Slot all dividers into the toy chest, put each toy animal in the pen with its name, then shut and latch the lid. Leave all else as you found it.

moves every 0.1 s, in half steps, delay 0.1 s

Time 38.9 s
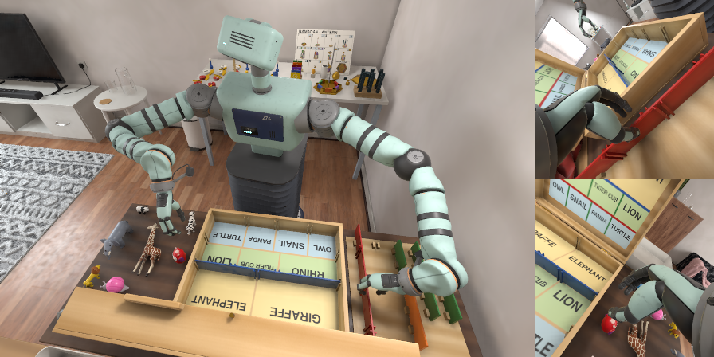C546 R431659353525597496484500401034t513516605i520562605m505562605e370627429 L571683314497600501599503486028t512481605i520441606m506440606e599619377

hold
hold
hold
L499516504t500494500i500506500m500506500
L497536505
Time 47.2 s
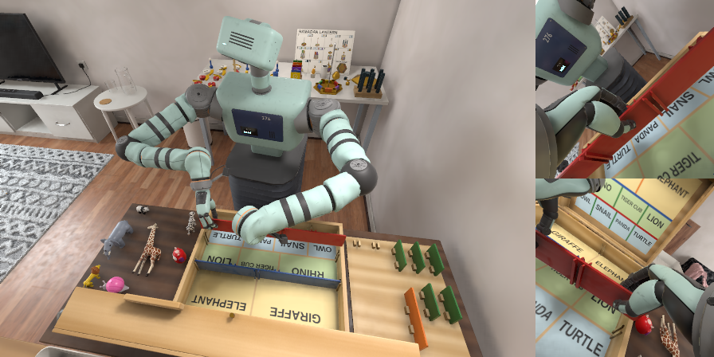C546 R455668362525596490485494401007t513530604i520550605m506550605e379636418 L497668356503600504485504401001t513468604i520454605m504454604e555612357

Rt500503500i500496500m500495500
Rt500499500i500495500m500500499
Rt500501500i500499500m500498499
Rt501508498i499498499m499496498
Rt501515495i498496498m499493497
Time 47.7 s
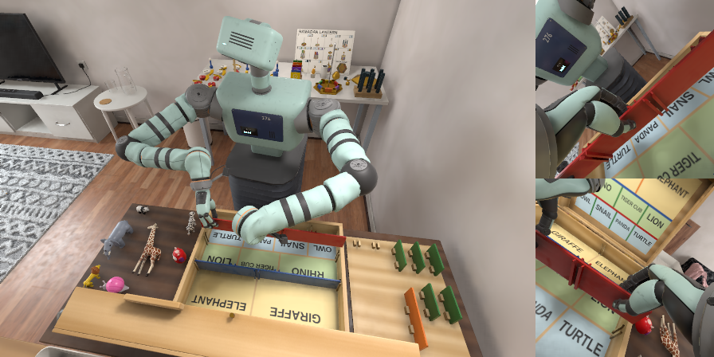C546 R455668362525596490485494401004t513530605i520547606m506547605e379636418 L497668356503600503485504401001t512468604i520454605m504454604e555612357

Rt502517493i498493497m499492496
hold
Ri499492497m500491496
hold
Rt501515494
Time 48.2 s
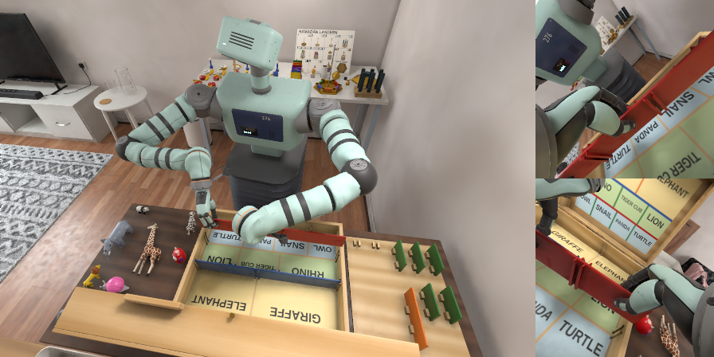C546 R455668362525596490485494401001t513533604i520547605m506546605e379636418 L497668356503600504485504401001t512468604i520454605m504454604e555612357

hold
R501500502 L501498502
R499516502496500495500 L499508502496500495500
R497534503493500491500 L497520503493500491500t501487494i499507497m501506497
R497534503494500493500 L497522503494500493500
R499526504 L499520502497500497500
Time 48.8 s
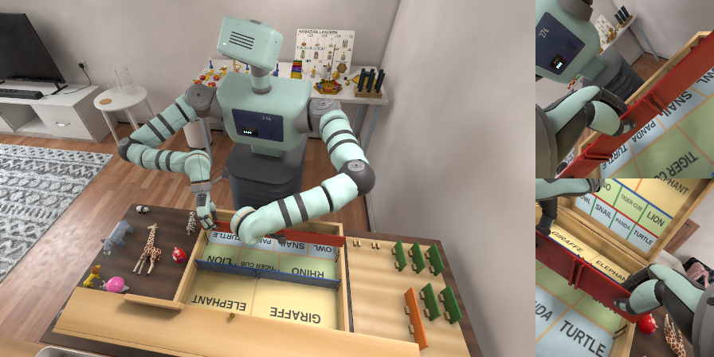C546 R455672362528595488485492402001t513533604i520546605m506546605e378640421 L497671356507600501485502401001t512468604i520454605m505454604e553612357

R499516502 L499512504
R498506501 L499506504
R497502503 L497502503
L497502503501500502500
R501500502501500502500 L501504502
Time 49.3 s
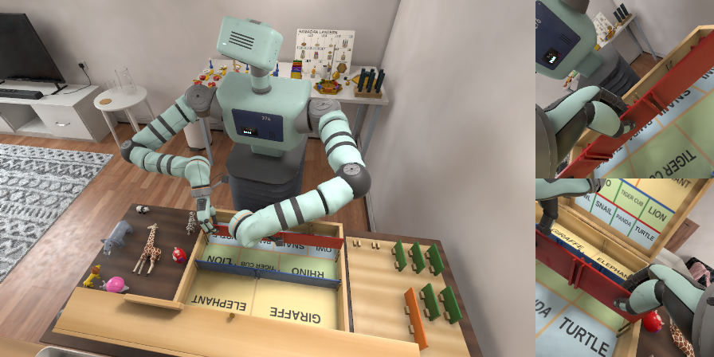C546 R454677362529595487485491402001t513533604i520546605m506546605e378643424 L496675356508600500485501401001t513468603i520454605m506454604e552615357

R501502502501500504500 L502506501499500504500
R501504502 L502508501
R502510501501500502500 L503512503501500502500
R502520501 L501520504
R502528501 L501528502
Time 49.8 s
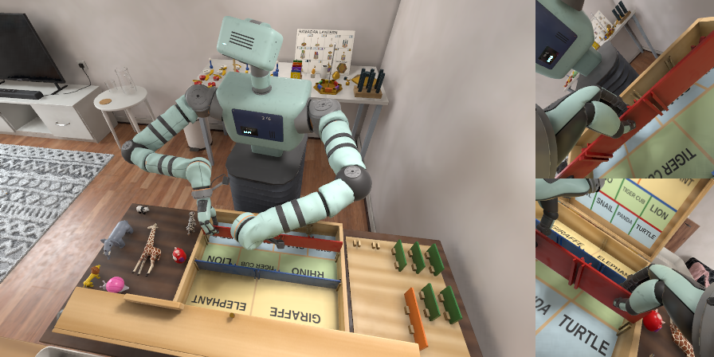C546 R454678362528595487485491402001t513533604i520546605m507546605e378644423 L496677356506600500485501401001t513468603i520454605m506454604e553617357

R502534501 L502534501
R501538502 L502538501
R501536502 L501538502
R501534504 L501534504
R501528504 L501526504
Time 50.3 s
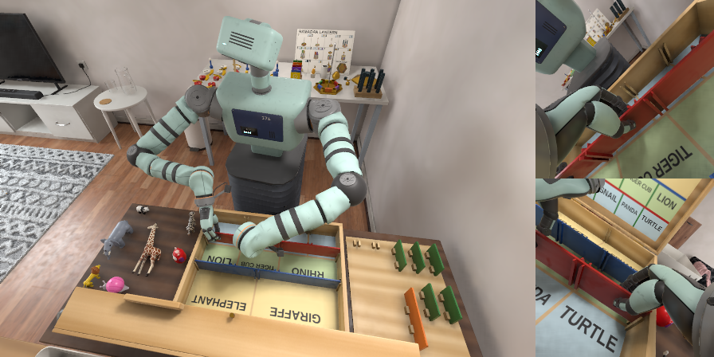C546 R454688362527595487485491402001t513533604i520546605m506546605e380651426 L496687356505600501485502401001t513468603i520454605m506454604e551623357

R501518502 L501518502
R501508502 L501506502
hold
hold
Rt501511496i499495498m498493497 L500502500t501490496i499505498m499504498
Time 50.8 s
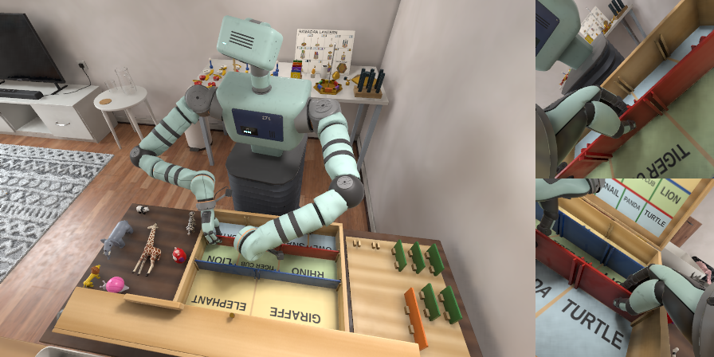C546 R454694362527595487485491402001t513533604i520546605m507546605e380653428 L496693356505600501485501401001t513468603i520455605m506455604e551625358

Rt500504499i500498499m499498499 Lt500497499i500502499m500501499
Rt500499500i500501500m500501500 Lt500501500i500499500m500499500
Rt500499500i500501500m501501500 L502500501t500501500i500499500
Rt500498500i500502500m501502500 Lt500502500i500498500m500498500
Rt500498500i500502500m501502500 Lt500502500i500498500m500498500
Rt500495500i500504500m500506500 Lt500503500i500497500m500497500
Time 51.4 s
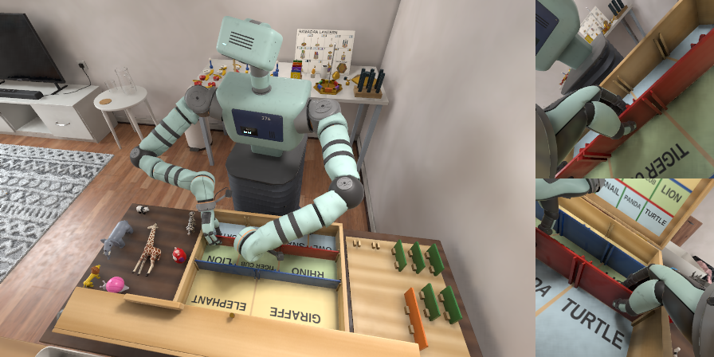C546 R454694362527595487485491402005t513530604i520548605m506548605e381654428 L496693356505600501485501401005t513470604i521453605m506453604e551626358

Rt500496500i500504500 Lt500502500i500496500m500497500
Rm499503500 Lm500497500
Rm499501500 Lt500501501m500497501
R501494502 L501494502t500501501i499498501
R501476502e497484488 L501476502t500501501
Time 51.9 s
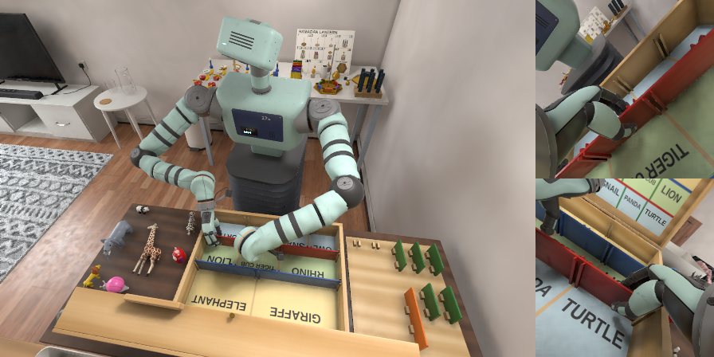C546 R454694362527595487485491402014t513526604i520553605m506553605e381654428 L496693356505600501485501401012t512473604i521448605m506448604e551626358

R501456502t500497500i500503500m500503500e493472483 L501456502t500504500i499497500m499497500
R502438501t500491500i500508500m500508500e495466483 L501440502t500507500i500493500m499493500
R500426500t500490500i500509500m500509500e493460483 L508432498500504500500i500494500
R492414502500498500500t500493500e485446485 L531442485499514498500m500496500
R480408502502492499500 L554456472497522497500
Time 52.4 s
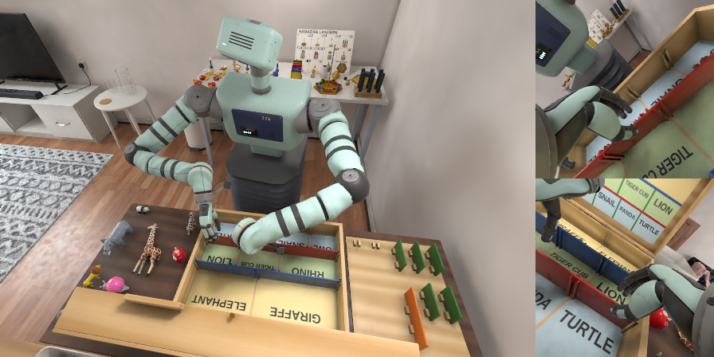C546 R454682362527595487485491402028t513519604i520559605m506560605e379646424 L497681355505600500484501401025t512479604i520442605m505442605e553618357

R452424499505482496500 L571474463497530497500
R427442500506474492500 L578490459497534497500
R413458500506468490500 L579496457496534495500
R406468500506466492500 L581498456496534495500
R406472498506468492500 L581498456495536495500
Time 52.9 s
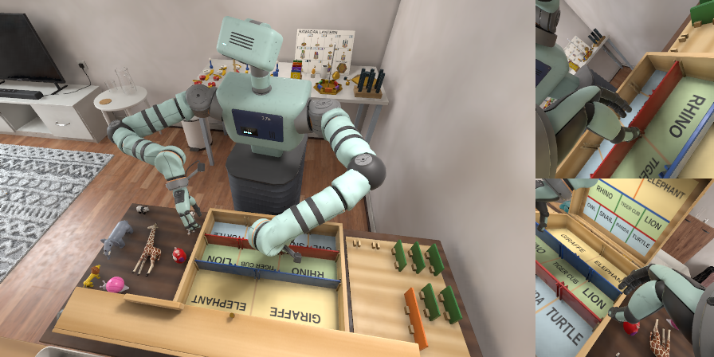C546 R442665362532595495500495400034t513516604i520562605m506563605e367628435 L513676346506600496461499408027t512481604i520441606m505441605e560607358

R410474497507468490500 L583498456495536495500
R414474497506470490500 L583498456495536495500
R423476499504472493500 L581498456495534495500
R442480500505478495500 L581498456496534495500
R461484501503484495500 L583498456495536495500
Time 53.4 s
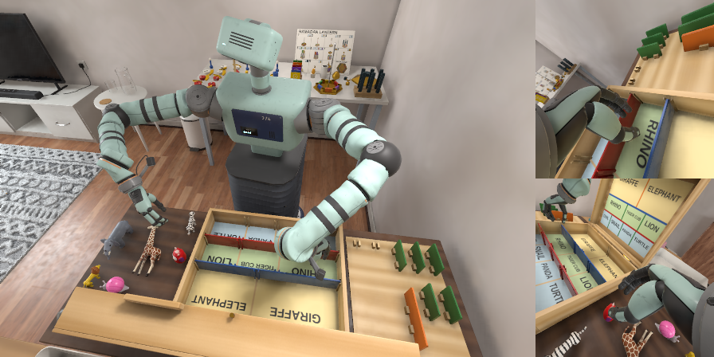C546 R415657362539591512532499405034t513516604i520562605m506563605e362621446 L538676332507599489431498428027t512481604i520441606m505441605e567600361

R482490501501490498500 L585498455495536495500
R497496503 L583498456495536495500
L583498456495536495500
L583498456495534495500
L583498456495534495500
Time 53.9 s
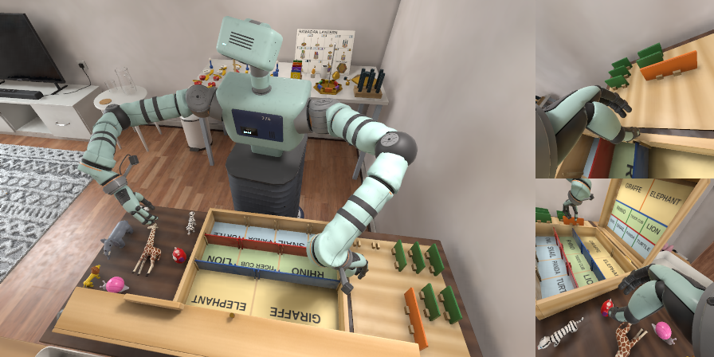C546 R409655362540590517540499408034t513516604i520562605m506563605e362622446 L560676319506598484411498455027t512481604i520441606m505441605e577596365

L583498456494536493500
L583498456495536495500
L584498458495536495500
L583496456493536496500
L581500456495534495500
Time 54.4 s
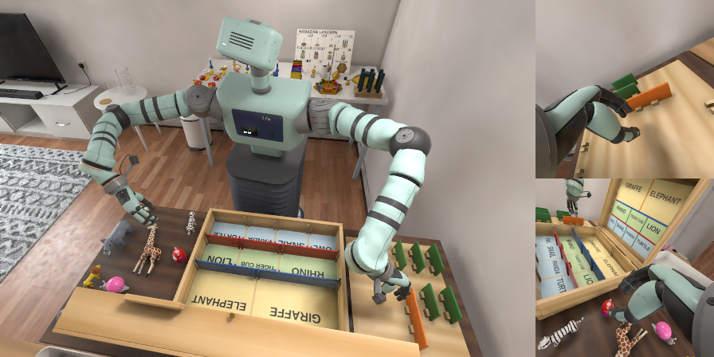C546 R410655362540590517539500408034t513516604i520562605m506563605e362622446 L582676306504598478401501486028t512481604i520441606m505441605e587597371

L576508460495532495500
L565518467495528497500
L542526480496518499500
L519530493498508499500
L506520498
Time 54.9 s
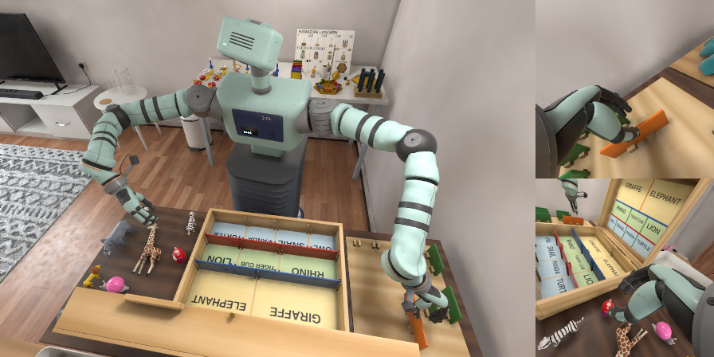C546 R410655362540590517539500408034t513516604i520562605m506563605e362622446 L600680296499597475401503512028t512481604i520441606m505441605e593602374

hold
hold
hold
hold
L499518504t500497500i500503500m500502500
L499538504498500501500t500495500i500506500m500505500
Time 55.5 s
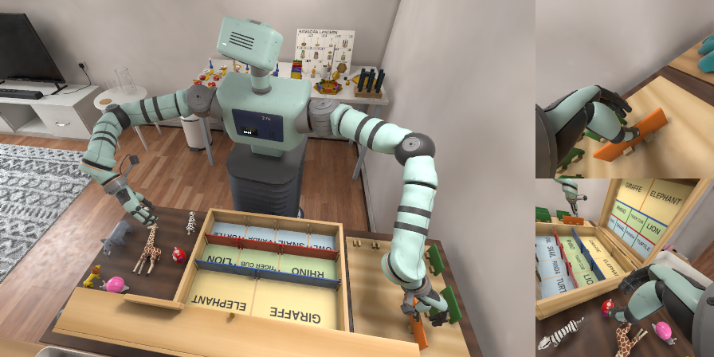C546 R410655362540590517539500408034t513516604i520562605m506563605e362622446 L601683296500597474401503513028t512481604i520441606m505441605e593603373

L501540504t500495500
L499534502t500498500i500502500m500502500
L499520502t501496499i500503499m500501499
Lt500499500i500501500m500502500
Lt500497500i500502500m500501500
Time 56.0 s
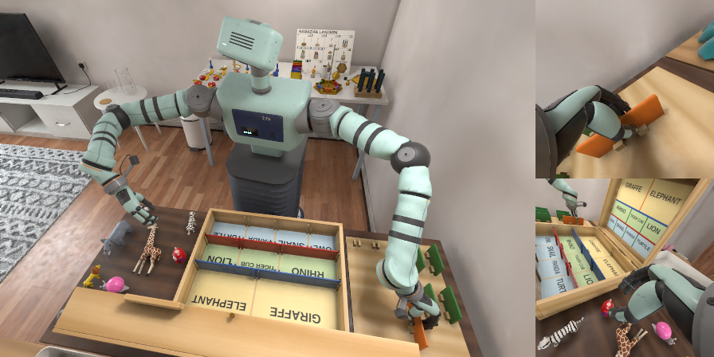C546 R410655362540590517539500408034t513516604i520562605m506563605e362622446 L601693296500597474401503513017t513475604i520446605m505445605e591609371

Lt501494498i500504499m500503499
Lt500497500i500504500m500503500
Lt500497500i500504500m500504500
Lt499499501i500503500m500503501
Lt500498501i500505500m500504501
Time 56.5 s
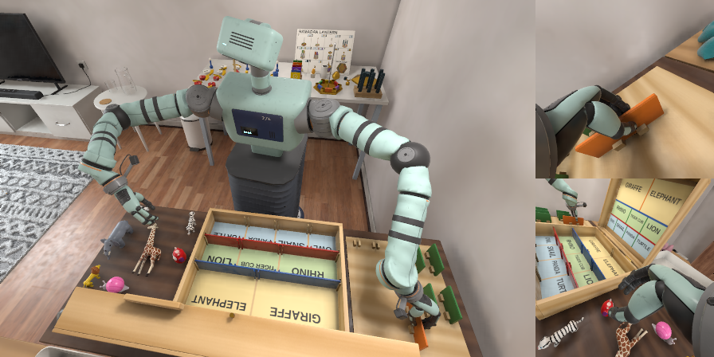C546 R410655362540590517539500408034t513516604i520562605m506563605e362622446 L601693296500596474401503513008t513471604i520451605m505450605e591609371

Lt500497500m500504500
Lt500499500m500505500
Lt500501500i500499500m500505500
Lt500498500i500502500m500501500
Lt501492498i499504499m500501499
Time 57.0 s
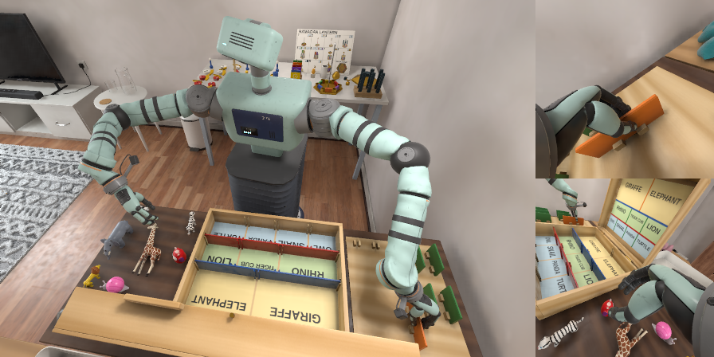C546 R410655362540590517539500408034t513516604i520562605m506563605e362622446 L601693296500596474401503513004t513471605i520454606m505455606e591609371

Lt501486495i499507497m500503497
Lt501485494i498507496m500506496
Li498507497
Li498508497m499506497
hold
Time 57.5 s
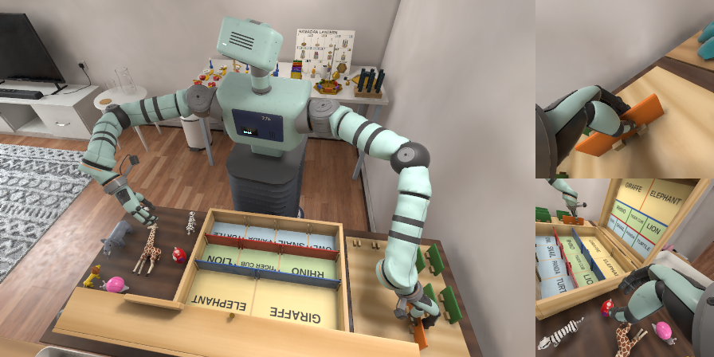C546 R410655362540590517539500408034t513516604i520562605m506563605e362622446 L601693296500596474401503513001t513468604i520455605m506454605e591609371

hold
hold
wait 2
L499494502
hold
hold
